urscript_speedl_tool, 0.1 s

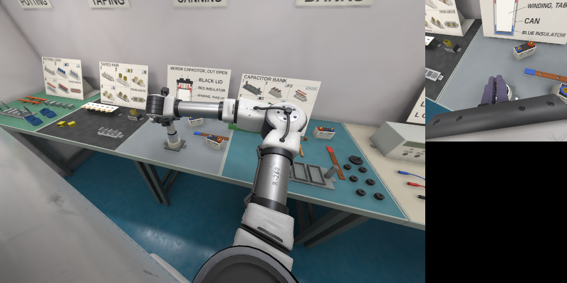R -206 367 562, -15 67 73, 98 -1 21, 4. Base. Camera 535, 0 67 74, 100 0 0

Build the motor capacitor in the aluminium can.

speedl(in_tool([-0.076, -0.004, 0.067, 0.00, 0.00, 0.00]), a=5)
rq_move(255)
set_base([0.000, 0.000, 0.00])
